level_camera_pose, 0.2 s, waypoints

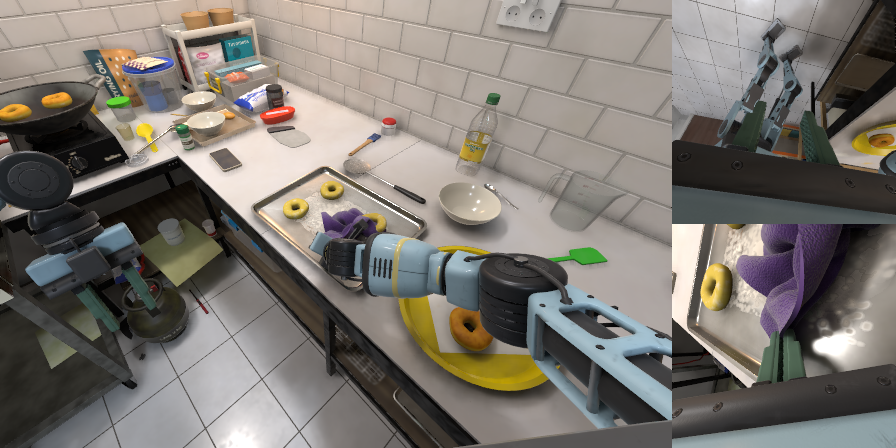R -26 609 527, -22 67 71, 85 49 -19, 3. L -307 402 222, 32 88 -35, 73 0 68, 41. Base. Head -6 45. Camera 1392, 0 70 71, 100 0 0
R493652382478567571585549481003 L423601305532588465573500568041 B500500500 E500500

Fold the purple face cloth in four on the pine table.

R495647382477567571585549481001 L423600305
